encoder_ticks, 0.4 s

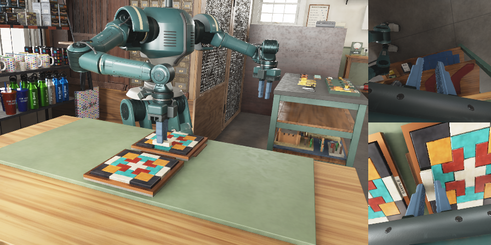R joints 54 59 -64 95 -108 85 4, 462 -338 63, 1 1 -100, -47 88 1, 19. L joints 60 51 -60 110 -106 101 -38, 433 239 144, 0 1 -100, 100 0 0, 24. Torso joints 441. Base. Camera 1211 -902 403, -72 63 -29, 65 76 5
2658,2717,1325,3126,818,3016,2095,19,2730,2628,1363,3294,841,3201,1618,24,441,0,0,2048

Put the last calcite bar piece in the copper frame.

2652,2713,1322,3119,814,3008,2095,15,2730,2628,1363,3294,840,3200,1618,24,441,0,0,2048
